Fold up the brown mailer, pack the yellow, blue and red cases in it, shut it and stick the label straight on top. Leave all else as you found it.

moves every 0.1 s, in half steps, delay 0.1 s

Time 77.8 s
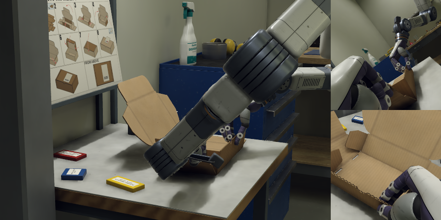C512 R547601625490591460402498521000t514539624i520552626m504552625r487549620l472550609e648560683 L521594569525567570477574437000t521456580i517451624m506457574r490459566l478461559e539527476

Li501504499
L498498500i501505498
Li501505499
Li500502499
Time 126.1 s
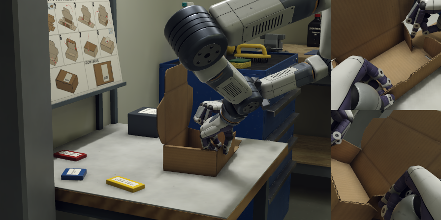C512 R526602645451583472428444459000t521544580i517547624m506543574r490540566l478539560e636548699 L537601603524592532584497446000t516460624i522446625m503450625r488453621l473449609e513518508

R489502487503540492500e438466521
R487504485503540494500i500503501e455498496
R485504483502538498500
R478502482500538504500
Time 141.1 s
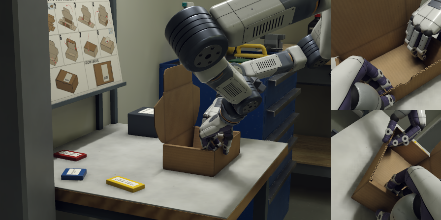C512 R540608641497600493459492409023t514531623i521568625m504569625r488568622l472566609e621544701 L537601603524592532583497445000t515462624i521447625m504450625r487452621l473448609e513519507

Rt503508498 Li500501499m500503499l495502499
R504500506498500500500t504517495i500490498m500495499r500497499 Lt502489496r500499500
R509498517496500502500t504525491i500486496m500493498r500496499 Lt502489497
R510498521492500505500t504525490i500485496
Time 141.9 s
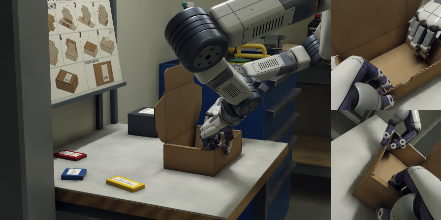C512 R542608642492598483460481410014t516538622i521567625m504567625r488567621l472566609e626545702 L538601603525591532583497444000t516462625i522447625m504449625r488451621l474449609e513519507

R499498510481502510500t503519492m500491497
R501498508481502510500l501496499
R501498506481500508500t503517493i499487496m500495499r500499500l500497499
R499496506481500508500 Lt500490497m501504498
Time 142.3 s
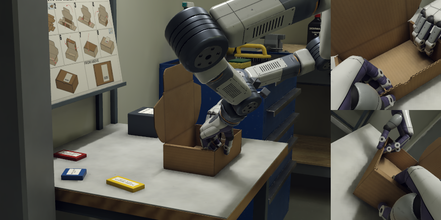C512 R542608643487595472461470413005t516542621i521561624m504562623r488563620l473566609e629546701 L537601603525591532583497444000t516462624i522447625m504449625r488451621l473449609e513519507

R497494508479502510500l500498500
R497494508483504509500
R499496508489504507500t502522491i500487496m500496499r500499500
hold
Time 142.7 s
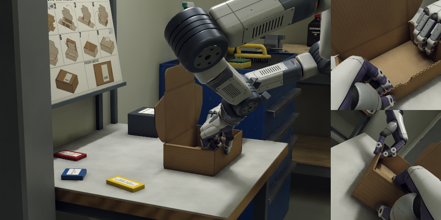C512 R542608643484591462463459416006t517539622i520560624m504560623r488563620l473567609e631549698 L538602603525591532583497444000t516462624i522447625m504449625r488451621l474449609e513519508

hold
hold
R494494502508502497500
R494496499523502490500
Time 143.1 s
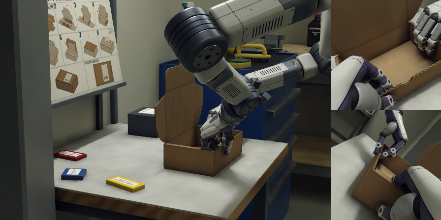C512 R542608643484591463463459417006t517540623i521560624m504560624r488562620l473567609e631549698 L538602603525591532583497444000t516462624i522447625m505449625r488451621l474449609e513519508

R492496495533502485500
R493500491535502485500t501522490i499485495m501492497r500498500l499498500
R493500489537502485500
R495502488537500485500l500499500
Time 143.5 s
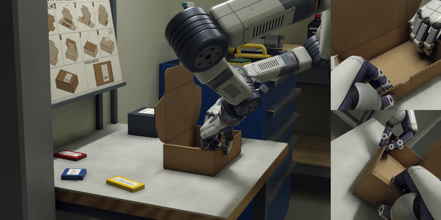C512 R542608643494599487459486410004t516541623i520559625m504560624r488561620l472564609e624544702 L537602603525591532583497445000t516462624i522446625m505449625r488450621l474449609e513519507

R495504492533500485500t502524489l501498500
R496508496527502488500
R498514496521502490500
R498518498517500493500
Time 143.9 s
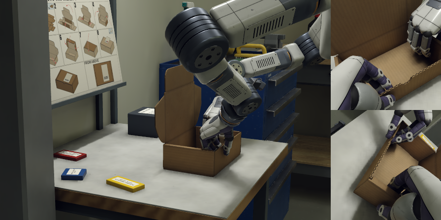C512 R541608642502600506458507409004t516540623i520559625m504559623r488561620l473562609e617543701 L537602603525591532583497445000t516462624i522446625m505449625r488450621l474449609e513519507

R498522498513500493500
R498526500511500493500
R500528500509500493500t503526487i500486494r500499500l500499500
R500530500508498495500
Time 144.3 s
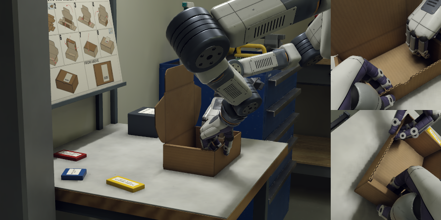C512 R541609642505599513459514410004t516540623i520558624m504559623r488560620l473562609e614543700 L537602603525591532583497445000t516461624i522446625m505449625r488450621l473449609e513519507

Re492502497 Lt499490497l493500500
hold
hold
hold
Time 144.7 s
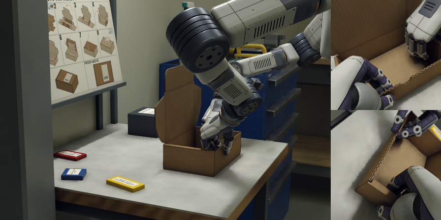C512 R541610642506599515459517410004t516538623i520557623m505557623r488560620l473561609e612543700 L538602603525591532583497445000t515461624i522446625m505449625r488450621l473449609e513519507

R502510502 L498502500
R500500500500500500500t502521491i500491497m500496499r500499500l500499500 L500500500t500493498m500504498l497501500
R500498498t501507498i500497499m500499500l500499500 Lt500498499i500501500m500501499l498500500
Rt500499500i500501500m500501500r500501500l500501500 L500500500t500501500i500499500m500499500r500499500l500499500
Rt500497500i500503500m500503500r500504500l500504500 L500500500502500500500t500503500i500497500m500497500r500497500l501497500
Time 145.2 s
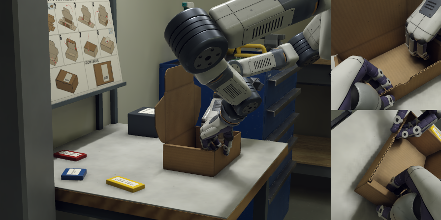C512 R541609642506599515459517410006t516537624i520558624m504558624r488559620l473560609e612543700 L537602603526591532584496445001t515462624i522446625m504448625r488450621l473449609e513519507

Rt500497500i500503500m500504500l500505500 Lt500505500i500494500m500495500r500494501l499495500
Rr500502500l500504500 Lt500513500i500487500m500484500r500483501l499481500
Rm500500499 Lt500510500i500490501m500488500r500486500l499484500
Rt500497500m500499500r500501500l500502500 Li499493500m500491500r500490500
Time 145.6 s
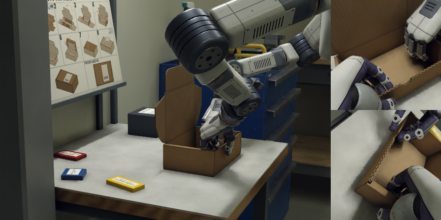C512 R541610641506599515459517410012t516534624i520561624m504562624r488563620l473565609e612543700 L537602603525591533583497445018t515470625i522437625m504438625r488439622l472437610e514519507

Rt499496500i500502501m500501501r500502501 Lr500496500l500496500
Rt499496500i500503501m500503502l499501500 Ll500499500
R500498502t499497500 L500492498t500502500i500497500m500497500r500496500l500497500
R500482502494500502500r500501500 L501458490498504496500t500502500r500497500e489458489
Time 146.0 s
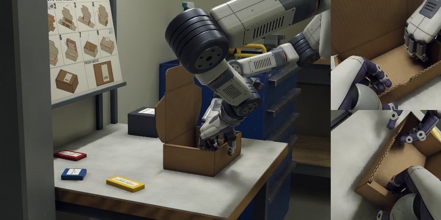C512 R541609642506599515459517410018t515530624i520563625m504563625r488564621l473567609e612543700 L537601603526591533584496445027t515474624i521432625m504432625r488432622l472430609e514519506

R502464504488500505500i500501501r500501500 L501424484496510494500e484428481
R502454504486500505500m500501500 L497432490492522503500e481426492
R504452504486502505500 L498468500491530511500e483450511
R502452504484502505500 L497492508491536517500e486470521
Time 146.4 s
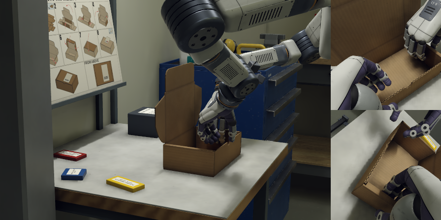C512 R541603642503600509459509409020t515529624i520564626m504564625r488565621l472567609e615541703 L537591600528592527578495438031t515476624i521430625m504430625r488430622l472428609e511509504

R502454506484500505500 L495498510492536519500e490482521
R503462508484500505500 L495498510492536519500
R505468510485500507500 L495496510492536519500e490482523
R505476512485500507500 L495496510494536519500e492484521
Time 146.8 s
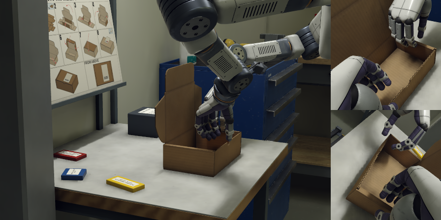C512 R542594643499600498458498409020t515529624i520564626m504565625r488565621l472567609e619537706 L536590602522596516561499421031t515476624i521430625m504430625r488430622l472428609e509504508

R505480514485500507500 L497496512494536519500e490480525
R505486518485502507500 L497498510492536519500e489474531
R506492526485502507500 L497496510492536519500e490478525
R508498529485502507500 L497498510492536519500e492482525
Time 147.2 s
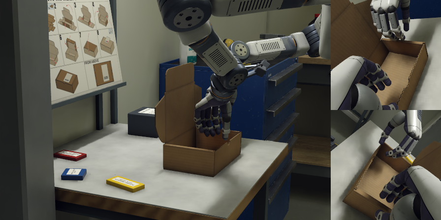C512 R543590646494599487458485410020t515529624i520564626m504565625r488565621l472567609e626535708 L535589604511599506538501407031t515476624i521430625m504430625r488430622l472428609e506499514

R506498530485502507500 L497498510494536519500e494486523
R506498530485502507500 L495500512496538518500e494484527
R506498530485502507500 L493506513497538516500
R506500530485502507500 L489512515499538514500
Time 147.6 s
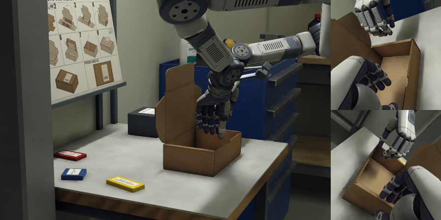C512 R544590650489597478458475413020t515529624i520564626m504565625r488565621l472567609e631535709 L534589606501600501516501401031t515476624i521430625m504430625r488430622l472428609e505497518

R506498530487504507500 L489514515501538512500
R506498530487504507500 L487516515503540512500
R506498530487502507500 L489516515503540512500
R506500530485502507500 L489516515501540512500
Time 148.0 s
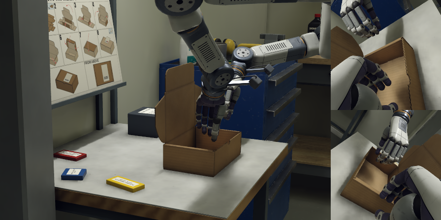C512 R545589657483593468458464417020t515529624i520564626m504565625r488565621l472567609e638535709 L531593609491600504486502401031t515476624i521430625m504430625r488430622l472428609e504492526

R506498530485502507500 L489516515501538512500
R506498530485502507500 L489520515503536512500
R506498530485502507500 L491532513503532512500
R506498528485502507500 L495562508501522508500
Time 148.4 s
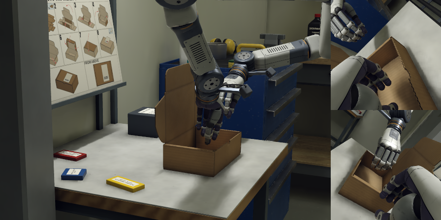C512 R546589662478588459459453422020t515529624i520564626m504565625r488565621l472567609e641536708 L529597612485599508463501407031t515476624i521430625m504430625r488430622l472428609e504491533

R506498528487502507500e510502499 L498588502
R503500518 L502570500
R499500508496502502500 L500532498
R500500500
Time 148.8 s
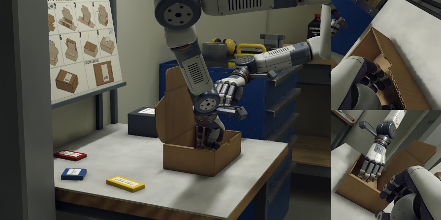C512 R546588666474585454459447426020t515529624i520564626m504565625r488565621l472567609e643536708 L529609612484598508458501409031t515476624i521430625m504430625r488430622l472428609e504501535

hold
hold
hold
R465498517487500507500 L500514502
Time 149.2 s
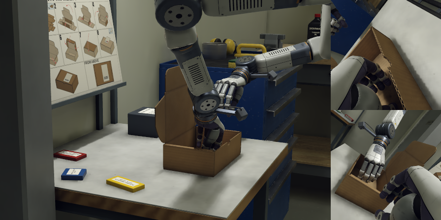C512 R547588666474585453459447426020t515529624i520564626m504565625r488565621l472567609e643536708 L529609612484598508459501409031t515476624i521430625m504430625r488430622l472428609e504501535

R433496534473502514500 L500526502
R407496544463502519500 L500528502
R409498536465502519500 L498522500
R411500497475502514500 L496524498
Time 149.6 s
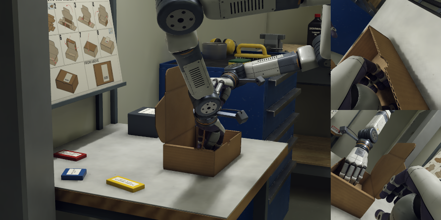C512 R534587671466572440464431437020t515529624i520564626m504565625r488565621l472567609e633544703 L529611613484598509458501409031t515477624i521432625m504430625r488430622l472428609e505504535

R422504460485502509500e433526465 Li501497501
R467504445494506502500 Lt501498500i501496502
R516504454500512500500 Li501495502
R545502462502524498500
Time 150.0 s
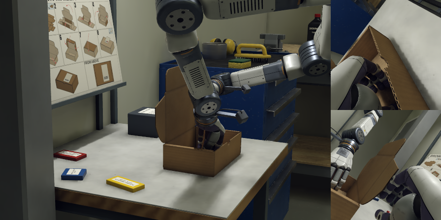C512 R523587664461564434467423445020t515529624i520564626m504565625r488565621l472567609e620550696 L529611613484598509458501409031t515478624i521433625m504430625r488430622l472428609e505503536

R547500462504534498500i501501500 Lt501497500i501494502
R535498457504538496500 Li501493502
R524496452506538496500i501502500 Lt501496500
R514498449505538494500i501503500e572494492 Li501491502
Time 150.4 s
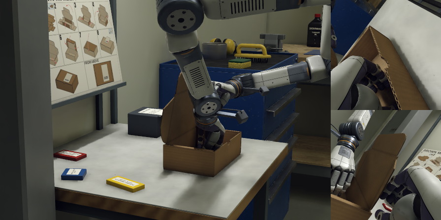C512 R531587657449567446454426452019t515529624i521562625m504565625r488565621l472567609e639551696 L529610613484598509458501409031t515478624i521434625m504430625r488430622l472428609e505504535

R508498451505538494500i501505501e553494492 Lt501495500
R500498452503538494500i501506501e537498491 Li501490502
R497498460503534494500i501506501
R510496501502514496500i501506501 Li501490502
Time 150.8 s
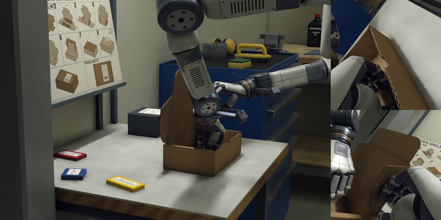C512 R532586648440571465438430464020t515529624i521564625m504565625r488565621l472567609e652550694 L529610613484598509459501409031t515477625i521433625m504430625r488430622l472428609e505504535

R530490550504494496500 Li501489502
R545478581505492492500i500504501 Lt501496500
R549466578505500488500i500502501
R532474549503504492500i499498500e529438538 L498524498i501489502
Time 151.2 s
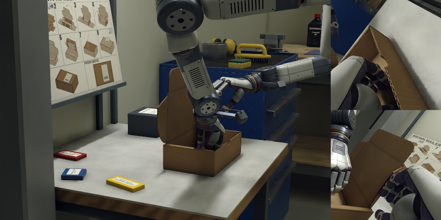C512 R540582659444575466436434461022t515529624i522569626m504565625r488565621l472567609e658541700 L529610613484598509459501409030t515476625i521432625m504430625r488430622l472428609e505504535

R512488521i499496500e514468519
Re501494506 Lt501496499i501488502
hold
hold
